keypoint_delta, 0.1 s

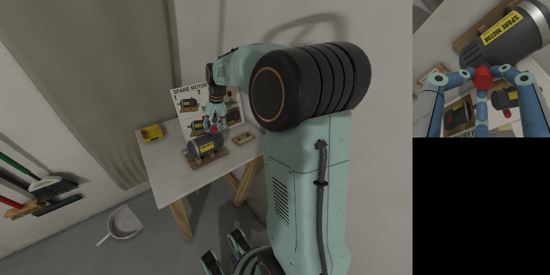R 40 418 505, 0 100 0, -81 0 59, 22, tips 0 -18 146, 19 11 146, -14 9 145. Base. Head -32 43. Camera 559, 0 68 73, 100 0 0

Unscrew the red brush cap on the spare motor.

R497499498513500516489500482t500532479i464472468m535485473 B500500500
